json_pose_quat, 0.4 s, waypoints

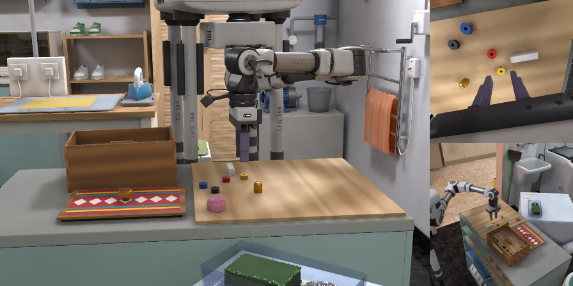R 660 -148 70, -1 -1 -100, -99 12 1, 36. Base. Camera 1835 -526 390, -94 25 -23, 26 97 -2
{"arm": {"position": [0.660, -0.148, 0.070], "rotation": [0.005, 0.665, -0.747, 0.000], "gripper": 0.036}, "base": [0.000, 0.000, 0.000]}

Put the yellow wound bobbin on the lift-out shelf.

{"arm": {"position": [0.662, -0.143, 0.026], "rotation": [0.003, 0.663, -0.749, 0.000]}}
